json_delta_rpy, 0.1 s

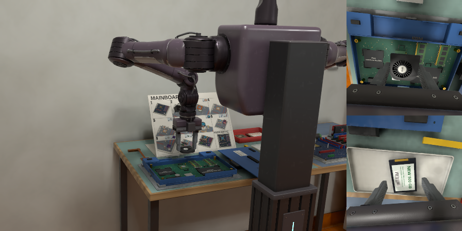R 395 -367 61, 0 0 -100, 99 15 0, 76. L 337 134 102, 0 0 -100, 1 -100 0, 61. Base. Camera -911 690 570, 90 -36 -24, -36 -93 2

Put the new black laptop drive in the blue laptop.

{"right": {"position": {"x": -0.3, "y": -0.5, "z": -3.1}}, "left": {"grip": 0.46}}
